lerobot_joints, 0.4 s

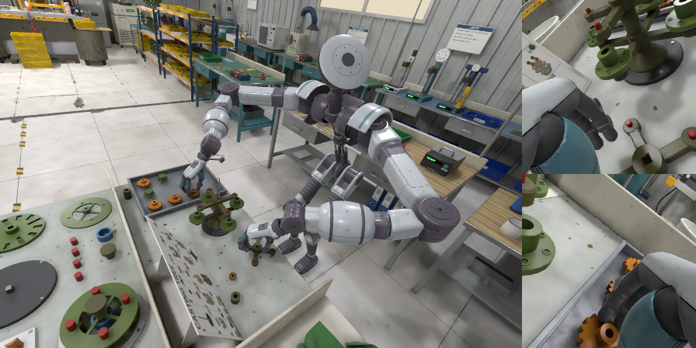R joints 109 56 -102 106 44 -47 61, 769 -234 811, 4 1 -100, 99 17 4, 31, tips 21 31 153, 34 83 155, 9 83 154. L joints 99 64 -88 109 73 -41 6, 698 242 825, 0 0 -100, -74 67 0, 51, tips 21 -22 153, 34 -93 155, 9 -94 154. Torso joints 423. Base. Camera 1133 719 1643, -53 -63 -57, -81 57 12
{"right_j1.pos": 108.8, "right_j2.pos": 56.0, "right_j3.pos": -101.8, "right_j4.pos": 106.1, "right_j5.pos": 43.6, "right_j6.pos": -47.4, "right_j7.pos": 61.3, "right_grip.pos": 26, "right_thumb_x.pos": 21.3, "right_thumb_y.pos": 31.3, "right_thumb_z.pos": 152.8, "right_index_x.pos": 34.1, "right_index_y.pos": 82.7, "right_index_z.pos": 154.7, "right_middle_x.pos": 8.6, "right_middle_y.pos": 82.6, "right_middle_z.pos": 154.3, "left_j1.pos": 98.8, "left_j2.pos": 63.8, "left_j3.pos": -87.7, "left_j4.pos": 109.1, "left_j5.pos": 72.9, "left_j6.pos": -41.5, "left_j7.pos": 6.4, "left_grip.pos": 43, "left_thumb_x.pos": 21.3, "left_thumb_y.pos": -22.2, "left_thumb_z.pos": 152.8, "left_index_x.pos": 33.8, "left_index_y.pos": -93.4, "left_index_z.pos": 154.6, "left_middle_x.pos": 9.1, "left_middle_y.pos": -94.0, "left_middle_z.pos": 153.9, "t1.pos": 422.6, "forward.pos": 0.0, "left.pos": 0.0, "turn_left.pos": 0.0}

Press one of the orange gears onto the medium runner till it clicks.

{"right_j1.pos": 108.8, "right_j2.pos": 56.0, "right_j3.pos": -101.8, "right_j4.pos": 106.2, "right_j5.pos": 43.6, "right_j6.pos": -47.4, "right_j7.pos": 61.3, "right_grip.pos": 16, "right_thumb_x.pos": 21.3, "right_thumb_y.pos": 38.6, "right_thumb_z.pos": 153.3, "right_index_x.pos": 34.0, "right_index_y.pos": 74.2, "right_index_z.pos": 154.6, "right_middle_x.pos": 9.0, "right_middle_y.pos": 75.0, "right_middle_z.pos": 154.3, "left_j1.pos": 98.8, "left_j2.pos": 63.7, "left_j3.pos": -87.7, "left_j4.pos": 109.0, "left_j5.pos": 73.0, "left_j6.pos": -41.5, "left_j7.pos": 6.3, "left_grip.pos": 43, "left_thumb_x.pos": 21.4, "left_thumb_y.pos": -22.2, "left_thumb_z.pos": 152.9, "left_index_x.pos": 33.9, "left_index_y.pos": -93.6, "left_index_z.pos": 154.3, "left_middle_x.pos": 9.1, "left_middle_y.pos": -94.7, "left_middle_z.pos": 154.0, "t1.pos": 422.5, "forward.pos": -0.1, "left.pos": 0.0, "turn_left.pos": 0.0}
